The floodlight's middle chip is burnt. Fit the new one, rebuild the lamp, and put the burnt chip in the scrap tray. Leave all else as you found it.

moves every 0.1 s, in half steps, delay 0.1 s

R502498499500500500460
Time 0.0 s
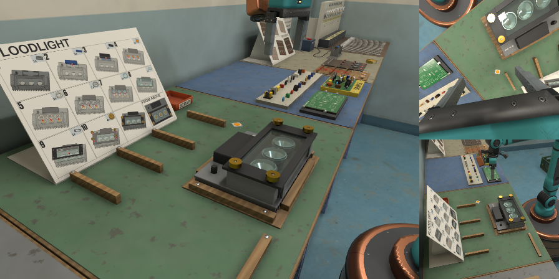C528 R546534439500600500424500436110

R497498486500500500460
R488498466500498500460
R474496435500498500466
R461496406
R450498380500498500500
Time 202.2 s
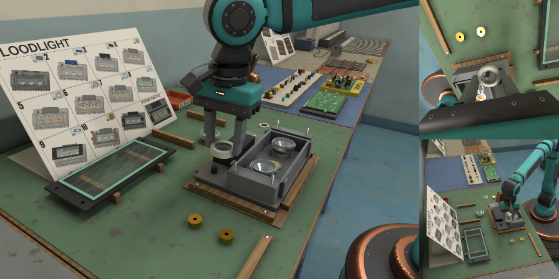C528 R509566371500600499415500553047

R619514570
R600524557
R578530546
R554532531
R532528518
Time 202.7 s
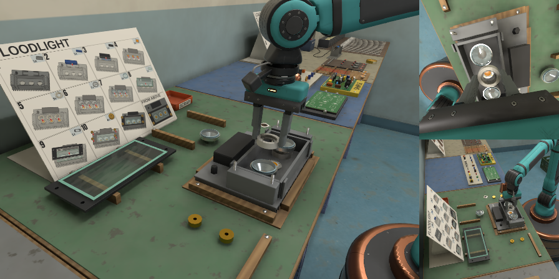C528 R532570385500600500415500553047

R518520508
R508510504
hold
hold
R502498499
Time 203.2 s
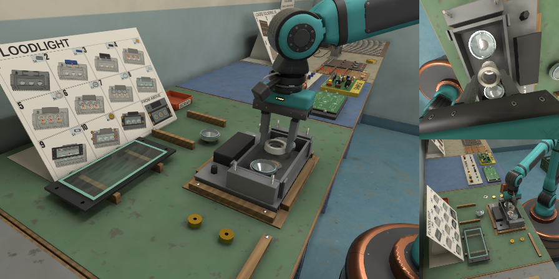C528 R536574388500600500415500553047

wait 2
R502512499
R502526499
R503538501
R504542501
R504538501
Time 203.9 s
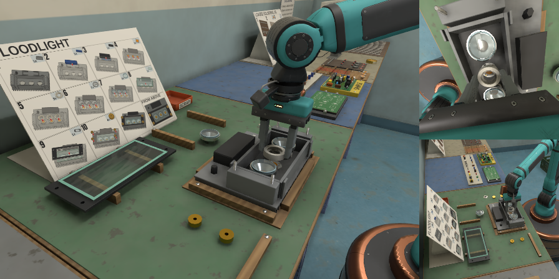C528 R536579388500600500415500553047

R504532499
R502520499
R502512499
hold
hold
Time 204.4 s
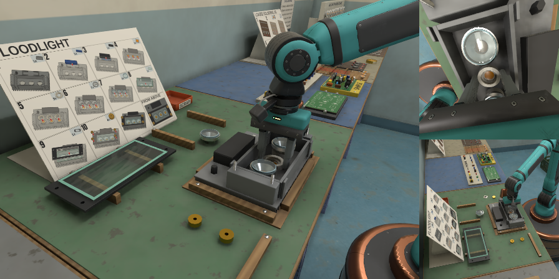C528 R536585388500600500415500553047

hold
hold
R502506499
R502510499
R502516499
R502520499
R502522499
R502522499
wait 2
R502514499
R502506499
R502498499
R502494499
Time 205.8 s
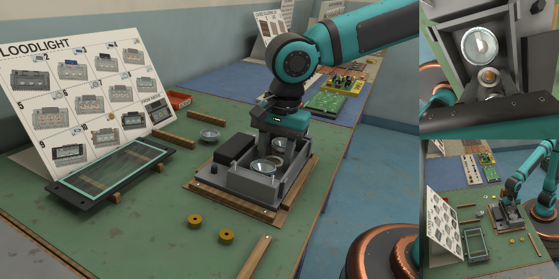C528 R536585388500600500415500553047

R502492499
hold
hold
R502492499500500500510
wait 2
R504496501
R504496501
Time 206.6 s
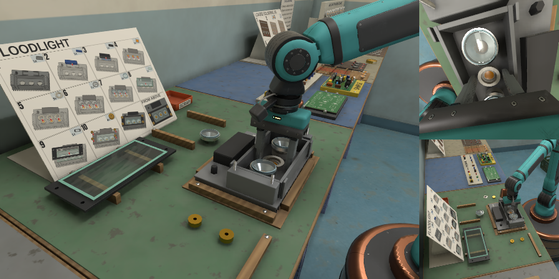C528 R536584387500600500415500553057

R504484501
R502472499
R502454499
R499440503
R483430523
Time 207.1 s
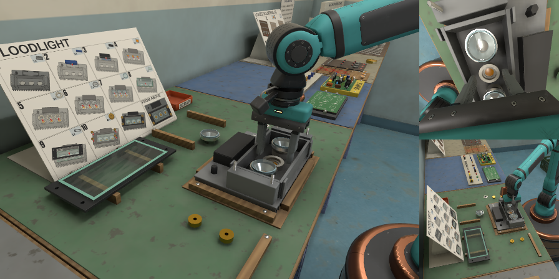C528 R536580387500600500415500553057

R461428550
R433442584
R412460609
R398480624
R396494629
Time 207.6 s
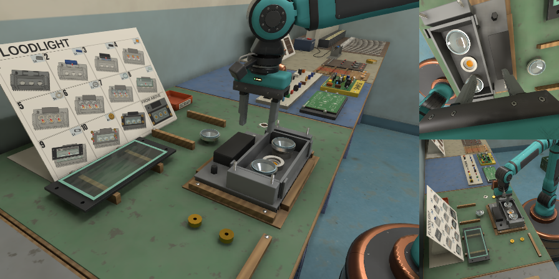C528 R524568401500600500415500553057

R402508623
R413518611
R430532589
R448542568
R467542544
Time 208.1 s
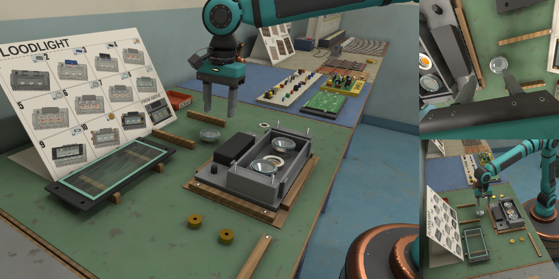C528 R504572425501600499415501553057

R483538523
R495524508
R499512503
hold
hold
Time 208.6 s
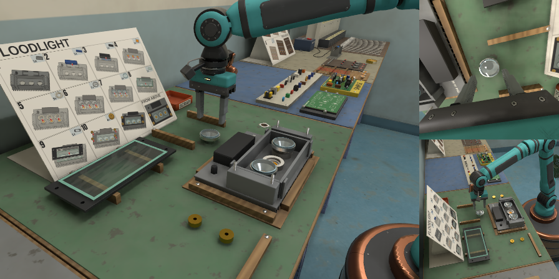C528 R501578429500600500415500553057

hold
R502516499500500500511
R501532497
R501550497
R502554499
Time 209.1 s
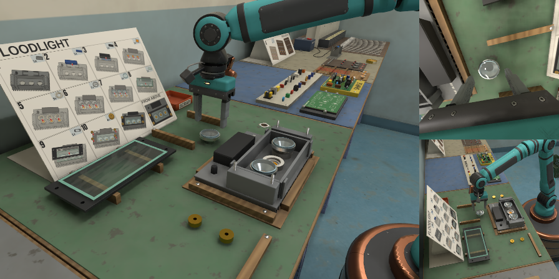C528 R501583428500600500415500553068

R504548499
R504534499
R504520499
hold
hold
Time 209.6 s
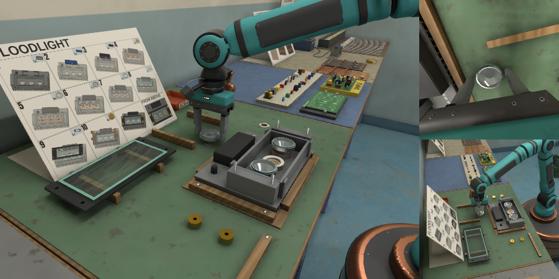C528 R501590428500600500415500553068

hold
hold
R502496499501500502495
hold
R502496499500500500495
hold
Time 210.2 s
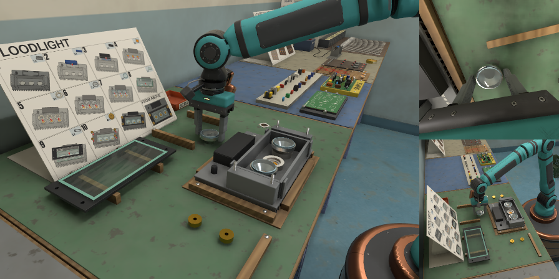C528 R501590428500600500415500553058

R503496501500500500495
hold
R503496501500500500495
R502498499
R502494499
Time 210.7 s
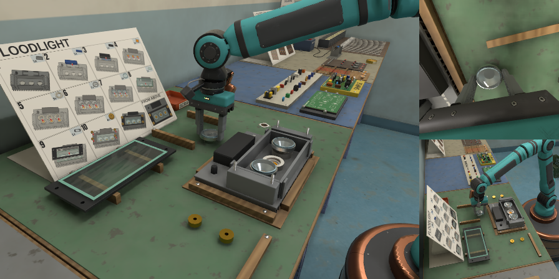C528 R501590428500600500415500553056

R502488499
R502478499
R502468499
R505450496
R510424492
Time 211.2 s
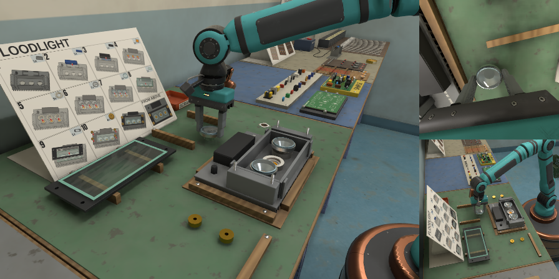C528 R501586428500600500415500553055

R522402477
R540390453
R564400425
R583420402
R596450389
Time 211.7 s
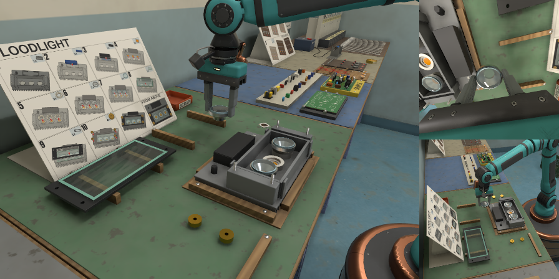C528 R508568420500600500415500553055

R602476382
R599496385
R593508392
R579518407
R564526425
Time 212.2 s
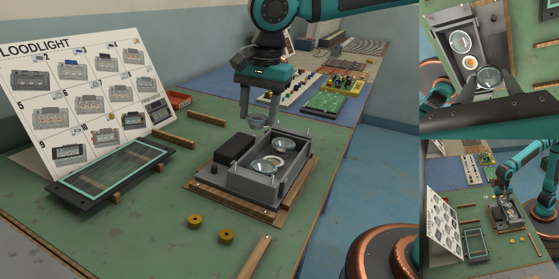C528 R530565395500600500415500553055

R547530447
R530530466
R518524481
R510516492
hold
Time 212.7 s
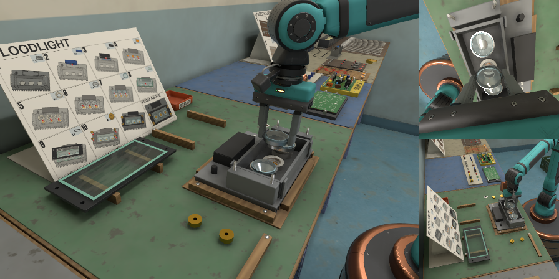C528 R536571388500600500415500553055

hold
hold
R502510499
R502522499
R502534499
R504538499
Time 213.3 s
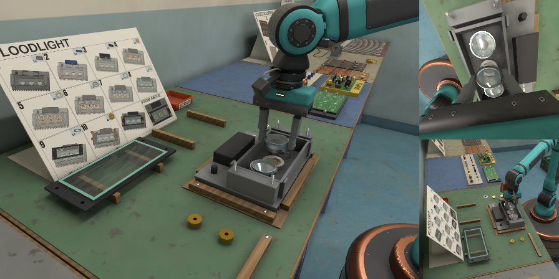C528 R536573388500600500415500553055

R502536499
R502528499
R503520501
R503512501
hold
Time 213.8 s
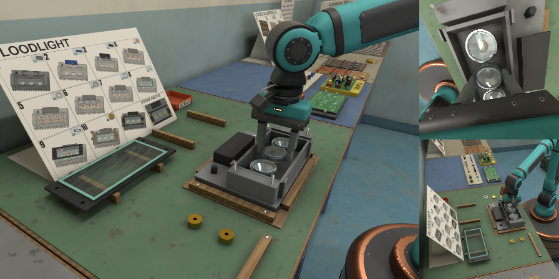C528 R536581388500600500415500553055

hold
hold
R502498499500500500511
hold
hold
hold
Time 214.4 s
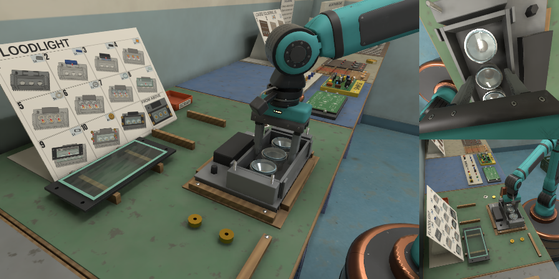C528 R536581388500600500415500553066

R504492499
R504486499
R502476499
R502466499
R487452498
R459436498
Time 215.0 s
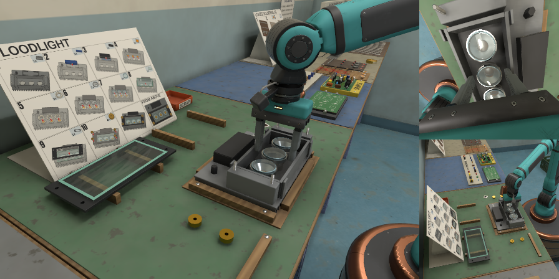C528 R536578387500600500415500553066

R418432496
R376444494
R348464491
R335482490
R328492490
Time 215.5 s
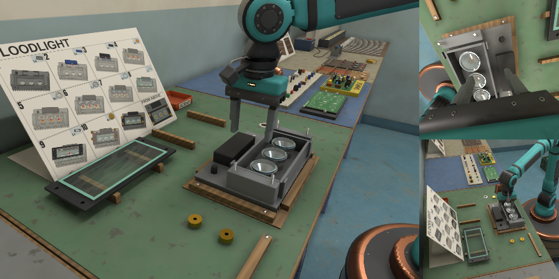C528 R518567386501600500415501553066

R328496488
R326498489
R328498488
R335500490
R347502490
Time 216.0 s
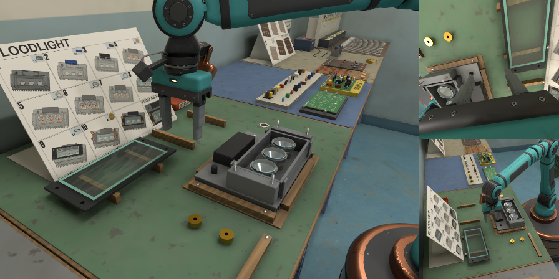C528 R482566384501600500415501553066

R367504491
R387506492
R413510494
R438514495
R464512496
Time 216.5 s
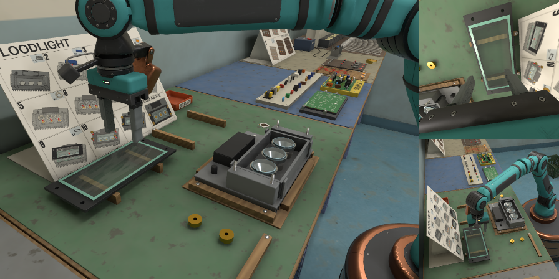C528 R454567382501600500415501553066

R482506498
hold
hold
hold
R504516505501500502540
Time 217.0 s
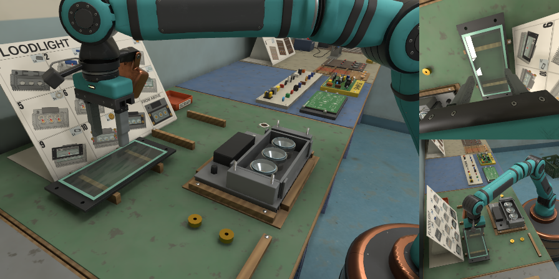C528 R449569381500600500415500553066

R505532509501500502540
R509548514500500500536
R509554514
R508558510
R506556504
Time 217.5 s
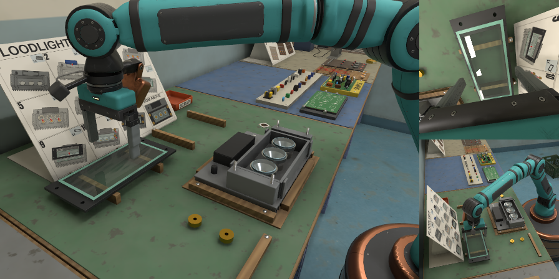C528 R450576383500600500415500553110

R504548501
R502538499
R503522501
hold
hold
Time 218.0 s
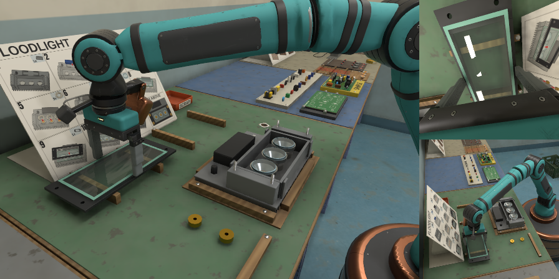C528 R450587384500600500415500553110

hold
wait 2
R504498499500500500460
R504498499500500500460
R504498499500500500460
R502498499500500500490
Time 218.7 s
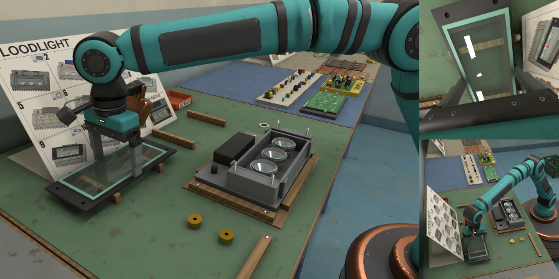C528 R450587384500600500415500553106

R502496499500500500490
R502492499500500500490
R502486499
R502476499
R506456500
R511432500
R529410498
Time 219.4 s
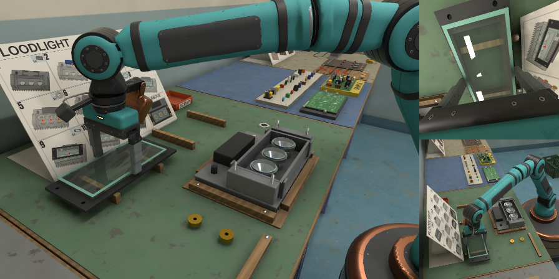C528 R450583384500600500415500553106

R558396496
R592398494
R623418493
R644444492
R656468490
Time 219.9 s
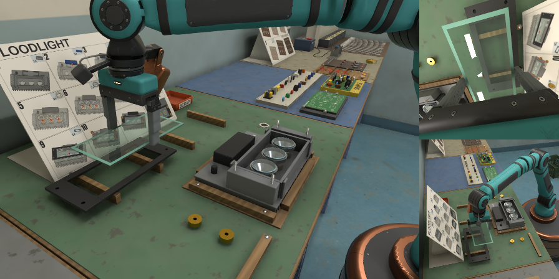C528 R463566383500600500415500553106

R660482489
R660490491
R660494491
R659496491
R652496491
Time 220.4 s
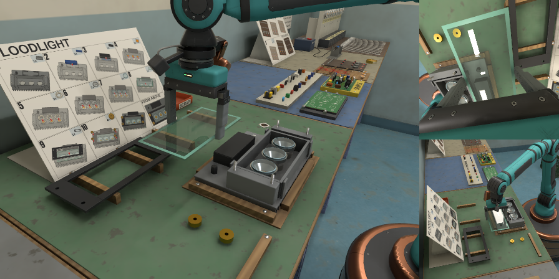C528 R495563382500600500415500553106

R640496492
R621496494
R602496495
R582496496
R560496495
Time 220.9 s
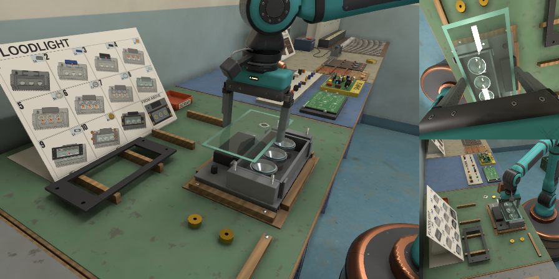C528 R523563381500600500415500553106

R541496496
R525496497
hold
hold
hold
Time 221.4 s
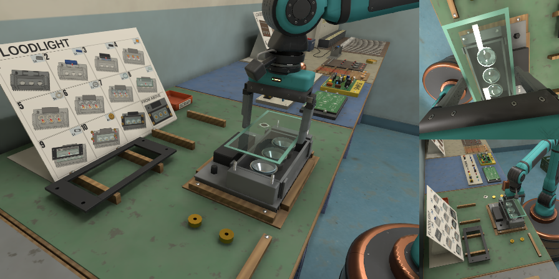C528 R531563380500600500415500553106

R516504520
R529514538
R533538545
R526556537
R516562522
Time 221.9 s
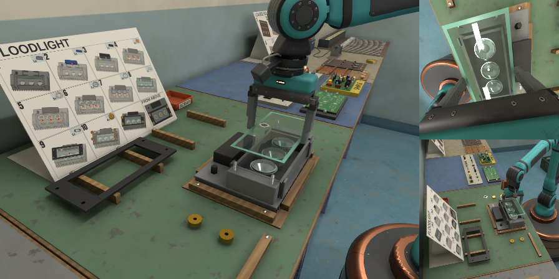C528 R535567386500600500415500553106

R508550510
R505534502
R504522501
R502514499
hold
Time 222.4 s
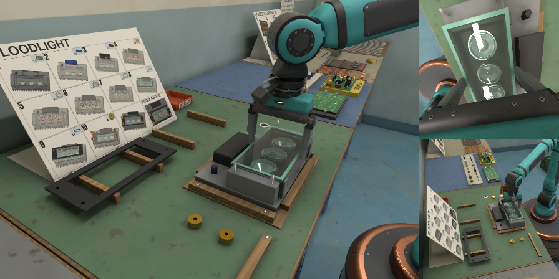C528 R536577387500600500415500553106

R502502499
hold
hold
hold
R503498501500500500510
hold
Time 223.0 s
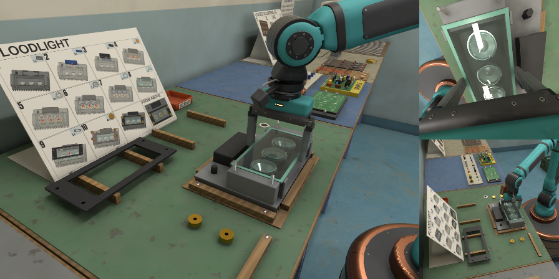C528 R536577387500600500415500553107

hold
hold
R502490499
R502480499
R489462498
R464446494
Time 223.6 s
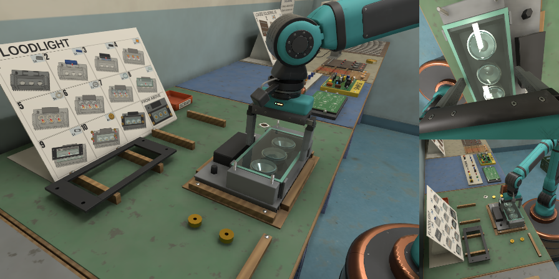C528 R536577388500600500415500553110

R425442487
R389452481
R362468478
R351482476
R346490473
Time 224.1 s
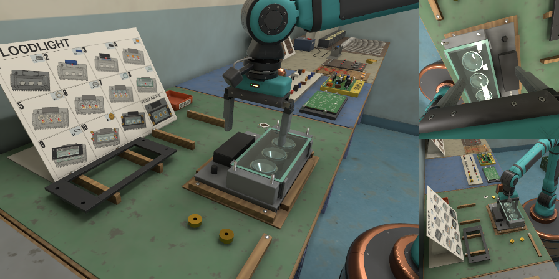C528 R517567384501600500415500553110

R344494474
R344498476
R347500477
R358502477
R370504477
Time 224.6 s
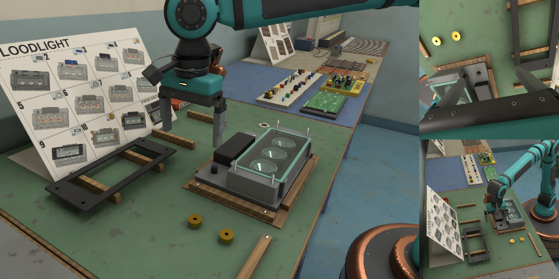C528 R487566379501600500415501553110

R389508481
R407512483
R429516487
R452518492
R473516495
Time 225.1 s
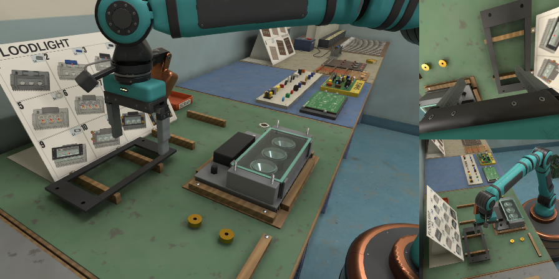C528 R463569375501600500415501553110

R489508498
R497504499
hold
hold
hold
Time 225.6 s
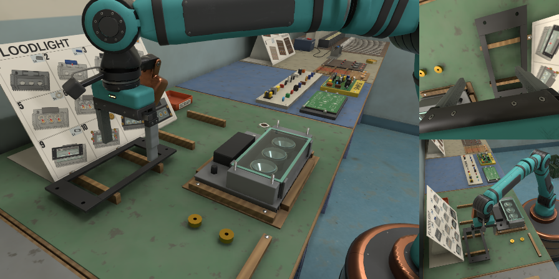C528 R460571374500600500415500553110

R506514504501500502460
R507532508501500502460
R511548513500500500460
R511554513500500500460
R510558509500500500466
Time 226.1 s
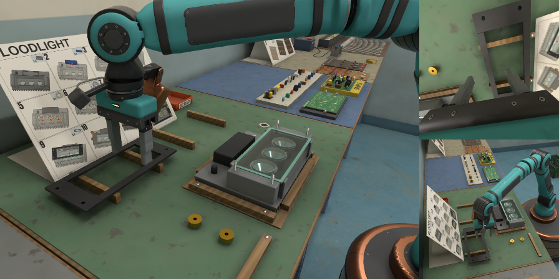C528 R461577376500600500415500553060

R506556504
R503548501
R502538499
R502520499
R502508499
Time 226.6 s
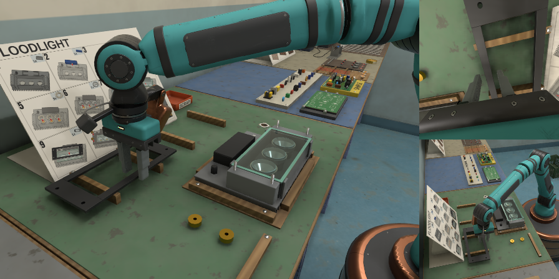C528 R461588377500600500415500553036

hold
hold
hold
R504496501500500500464
hold
hold
